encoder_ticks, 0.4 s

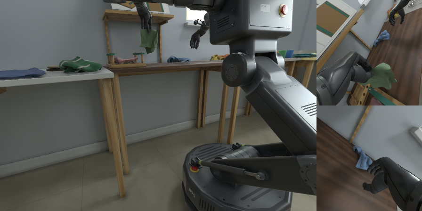R joints 129 39 -126 107 -123 52 -96, 600 -170 903, 18 1 -98, 98 0 18, 37, tips 15 21 124, 21 73 125, 4 73 125, -13 74 122, -27 75 110. L joints 111 59 -83 96 100 -62 -4, 566 231 1007, 11 -8 -99, -73 67 -13, 0, tips 16 -40 124, 21 -54 126, 4 -53 126, -13 -47 122, -27 -49 110. Torso joints 184. Base. Camera -452 625 848, 87 -38 -32, -41 -91 -3
3518,2494,619,3268,650,2640,958,37,15,21,124,21,73,125,4,73,125,-13,74,122,-27,75,110,3315,2714,1108,3138,3189,1338,2002,0,16,-40,124,21,-54,126,4,-53,126,-13,-47,122,-27,-49,110,184,0,0,2048

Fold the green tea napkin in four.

3517,2494,619,3267,650,2640,958,37,15,20,124,21,73,125,4,73,125,-13,74,122,-27,75,110,3307,2791,1112,3170,3110,1385,2108,0,17,-60,115,20,-41,121,5,-46,122,-13,-48,122,-27,-49,110,184,0,0,2048
